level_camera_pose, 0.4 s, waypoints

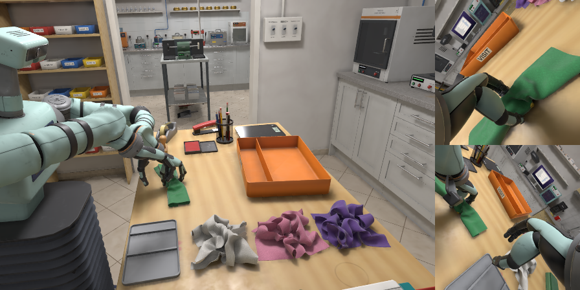R -176 397 659, 0 100 0, 89 0 46, 44, tips 13 11 104, 18 68 106, 3 68 105. L -167 525 855, -3 100 -1, -95 -3 -32, 38, tips 13 -6 104, 18 -56 106, 4 -58 105. Base. Camera 1448, -1 41 91, 100 3 0
R456599415500600500589500546044t500500500i500500500m500500500 L458631464497600499405497468038t500500500i500500500m500500500 B500500500

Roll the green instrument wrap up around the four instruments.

Rm501501501 L458632464497600499405497468024t502476497i499517495m500505499
